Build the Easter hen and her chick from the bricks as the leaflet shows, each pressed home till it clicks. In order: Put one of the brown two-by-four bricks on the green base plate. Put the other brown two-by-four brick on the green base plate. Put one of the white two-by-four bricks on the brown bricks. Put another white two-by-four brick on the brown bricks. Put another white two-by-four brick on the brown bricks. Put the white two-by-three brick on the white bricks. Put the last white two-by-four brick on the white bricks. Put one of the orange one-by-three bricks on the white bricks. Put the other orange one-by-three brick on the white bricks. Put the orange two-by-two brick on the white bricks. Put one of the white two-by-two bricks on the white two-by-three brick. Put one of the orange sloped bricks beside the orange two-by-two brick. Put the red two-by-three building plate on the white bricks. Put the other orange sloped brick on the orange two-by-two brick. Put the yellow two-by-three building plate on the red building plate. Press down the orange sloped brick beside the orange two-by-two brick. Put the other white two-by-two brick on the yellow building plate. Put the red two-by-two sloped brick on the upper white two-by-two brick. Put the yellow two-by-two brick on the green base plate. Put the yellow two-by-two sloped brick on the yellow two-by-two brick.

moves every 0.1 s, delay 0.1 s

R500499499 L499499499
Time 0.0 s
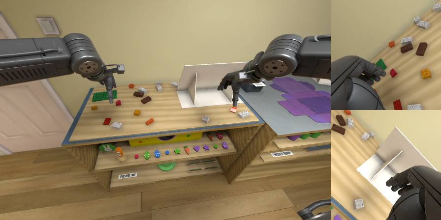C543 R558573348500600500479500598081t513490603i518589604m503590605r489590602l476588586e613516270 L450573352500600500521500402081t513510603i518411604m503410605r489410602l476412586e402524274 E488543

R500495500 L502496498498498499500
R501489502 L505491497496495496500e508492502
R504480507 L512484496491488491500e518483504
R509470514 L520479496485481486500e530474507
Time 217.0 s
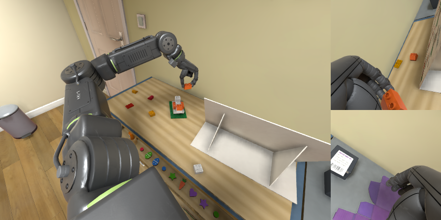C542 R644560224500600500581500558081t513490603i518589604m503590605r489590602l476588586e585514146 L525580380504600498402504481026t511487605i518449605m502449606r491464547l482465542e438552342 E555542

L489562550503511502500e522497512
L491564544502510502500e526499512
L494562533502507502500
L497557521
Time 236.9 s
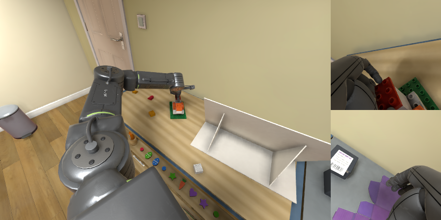C542 R644560224500600500581500558081t513490603i518589604m503590605r489590602l476588586e585514147 L520620411510599505506505400026t513485589i513430590m505462553r491464547l482464543e452558349 E555542

L499501499t499501500i500499502
L499500499t498502501i500498503
L499499499t499503501i500498504
L499496499t501503502i500498504
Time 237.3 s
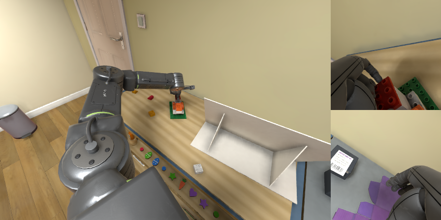C542 R644559224500600500581500558081t513490603i518589604m503590605r489590602l476588586e584514146 L519620410510599505506504400030t511487590i513427594m505462553r491464547l482464543e452558348 E555542

L499491499t501508508i500496508m500501504r500502502l500502502
L500485499t501508507i500495506m500500505r500501502l500501503
L500478499497497500500i500499502m500500505r500502505l501502504
Re501500502 L500474499495495499500t500504502i500501499m500500505r500500504l501500502e503490501
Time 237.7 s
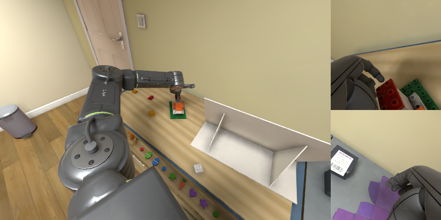C542 R644559224500600500581500558081t513490603i518589604m503590605r489590602l476588586e584514146 L519617410510599505506504400040t513495597i513423601m505463557r491465550l482466546e451557348 E555542

L500478498493494499500m500501504r500500502l500500501
L500485498494494499500m500501503r500500502l500500501
Lm500500502
Ll500500501
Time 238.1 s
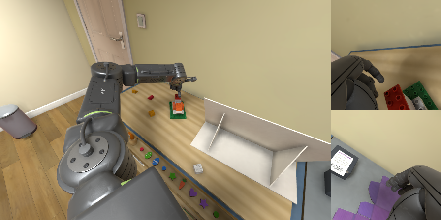C542 R644559224500600500581500558081t513490603i518589604m503590605r489590602l476588586e584514146 L520611410511599499513497401041t513497599i513424599m505464562r491466553l482466548e452555348 E555542

Lr500500502l500500501
Ll500500501
hold
Ll501500501
hold
B498503495
Ll500501501 B495508486
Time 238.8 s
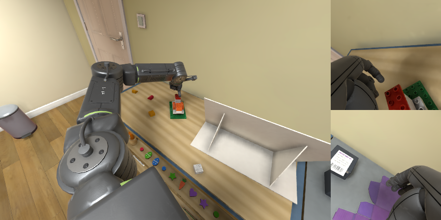C542 R644559224500600500581500558081t513490603i518589604m503590605r489590602l476588586e584514146 L520611410511599498513497401041t513497599i513424599m505463562r491466555l482467549e452555349 E555542

B491513475
B487519466
B483524457
B480529448
